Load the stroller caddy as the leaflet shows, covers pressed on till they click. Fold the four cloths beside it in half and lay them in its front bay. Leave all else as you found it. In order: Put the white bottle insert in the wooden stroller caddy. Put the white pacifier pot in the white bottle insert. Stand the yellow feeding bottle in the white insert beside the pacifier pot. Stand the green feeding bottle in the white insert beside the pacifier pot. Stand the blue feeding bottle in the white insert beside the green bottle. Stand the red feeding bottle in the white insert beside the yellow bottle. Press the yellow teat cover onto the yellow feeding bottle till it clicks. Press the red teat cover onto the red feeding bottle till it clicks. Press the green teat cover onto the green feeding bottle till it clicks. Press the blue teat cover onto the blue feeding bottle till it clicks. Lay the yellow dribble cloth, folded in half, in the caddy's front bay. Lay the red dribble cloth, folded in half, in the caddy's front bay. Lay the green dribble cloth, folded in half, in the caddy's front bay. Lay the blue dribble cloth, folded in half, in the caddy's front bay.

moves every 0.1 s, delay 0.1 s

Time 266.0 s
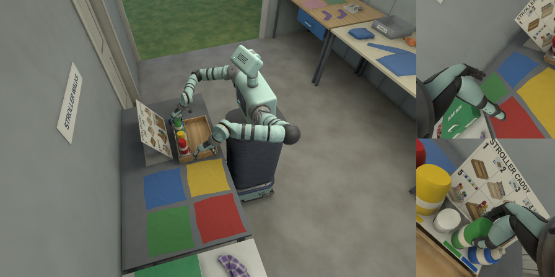C550 R427795537500600500404500471043t513510605i517565605m503565605e464757617 L482739422500600500597500523080t513510603i518411604m503410605e578697416

R501499501
R501502501
R501505501
R501506501
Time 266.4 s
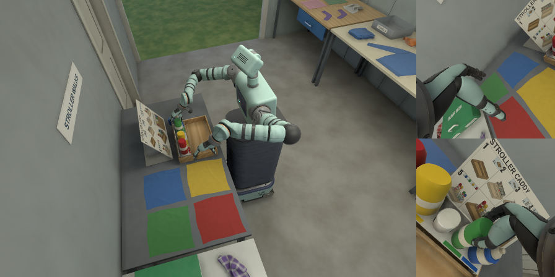C550 R427796537500600500404500471043t513510605i517565605m503565605e465758617 L482739422500600500597500523080t513510603i518411604m503410605e578697416

hold
hold
hold
hold
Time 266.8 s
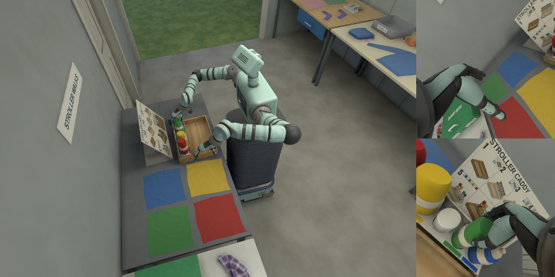C550 R427796537500600500404500471043t513510604i517565605m503565605e465758617 L482739422500600500597500523080t513510603i518411604m503410605e578698416

hold
R501499501
hold
R501498501
R502495501
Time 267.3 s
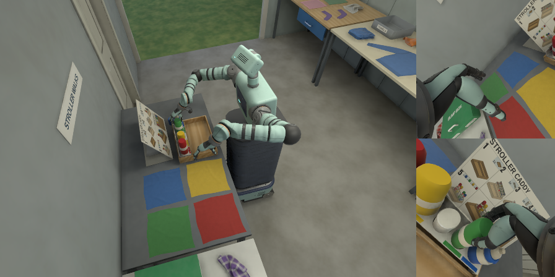C550 R427795537500600500404500471043t513510605i517565605m503565605e464757617 L482739422500600500597500523080t513510603i518411604m503410605e578698416

hold
R501496501
hold
hold
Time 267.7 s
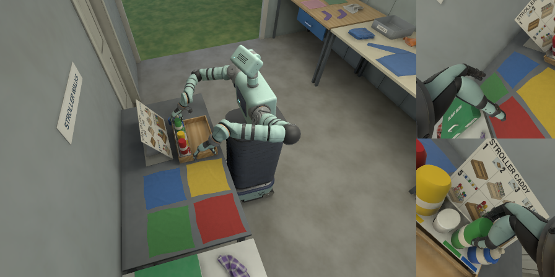C550 R427795537500600500404500471043t513510605i517565605m503565605e464757617 L482739422500600500597500523080t513510603i518411604m503410605e578697416

R501499501
R501501501
hold
hold
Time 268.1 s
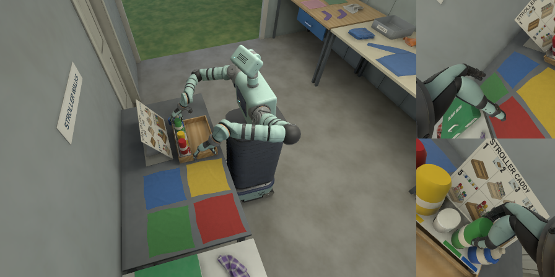C550 R427795537500600500404500471043t513510605i517565605m503565605e464757617 L482739422500600500597500523080t513510603i518411604m503410605e578697416

hold
hold
hold
R501499502
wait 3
Rt501519497i499488498m501494499
Rt500499500i500499500m500499500
Ri500501500m500501500
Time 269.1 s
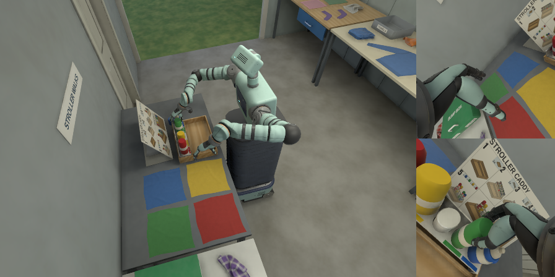C550 R427795537500600500404500471043t513510605i517565605m503566605e465757618 L482739422500600500597500523080t513510603i518411604m503410605e578697416

Rt500499500i500502500m500502500
Rt500499500i500502500m500502500
Rt500498500i500502500m500503500
Rt500494500i500508500m500508500
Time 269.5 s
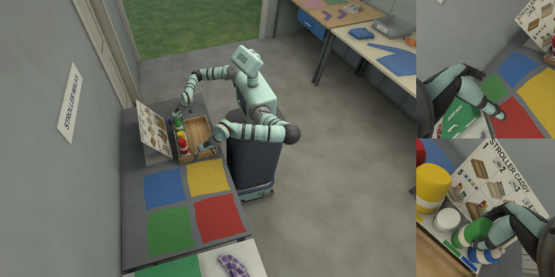C550 R427795537500600500404500471049t513506605i517568605m503568606e465757618 L482739422500600500597500523080t513510603i518411604m503410605e578697416

Rt500491500i500513500m500513500
R501498501t500490500i500513500m500512500
Rt500494500i500507500
hold
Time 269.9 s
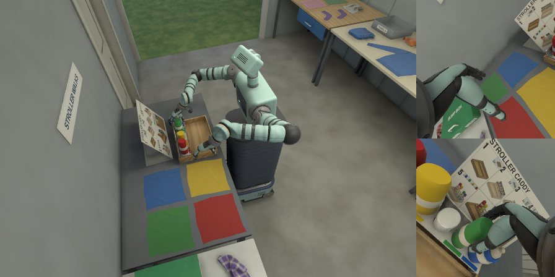C550 R427795537500600500404500471073t513496605i517582605m503581606e465757618 L482739422500600500597500523080t513510603i518411604m503410605e578697416

hold
Rt500501500
Rm501500500
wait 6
R501488501
R501477501
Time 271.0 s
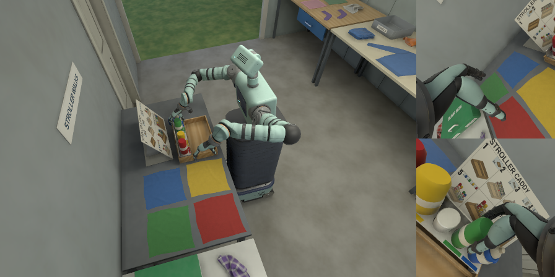C550 R427795537500600500404500471072t513497605i517582606m504582606e465757618 L482739422500600500597500523080t513510603i518411604m503410605e578697416

R501474501
R500474502
R497476509
R493482518
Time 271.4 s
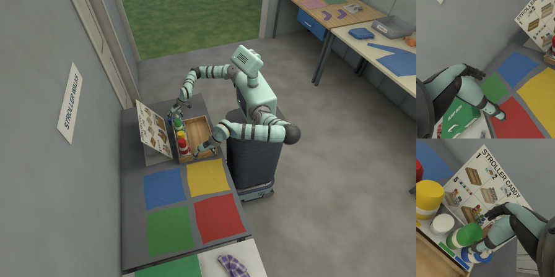C550 R427783539500600500404500471072t513497605i517582606m504582606e463750619 L482739422500600500597500523080t513510603i518411604m503410605e578697416

R491490525500498500500
R489497528500496500500
R488500529500495500500
R488500529500495500500
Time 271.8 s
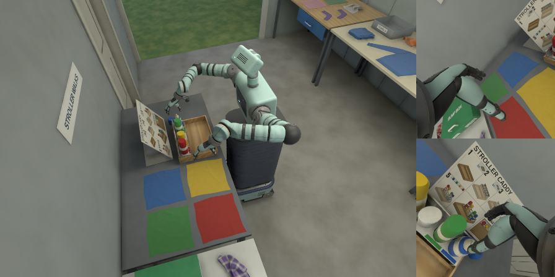C550 R422781551500600500406500466072t513497605i517582606m504582606e468748629 L482739422500600500597500523080t513510603i518411604m503410605e578697416

R488500528500495500500
R488500528500495500500
R489500528500495500500
R489502528500495500500
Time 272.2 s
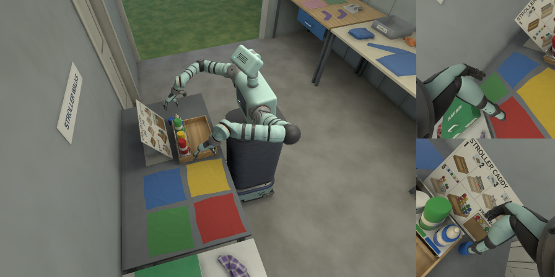C550 R416781563500600500409500458072t513497605i517582606m504582606e473748638 L482739422500600500597500523080t513510603i518411604m503410605e578697416

R486510525500494500500
R484519522500492500500
R483523520500491500500
R484525518500492501500
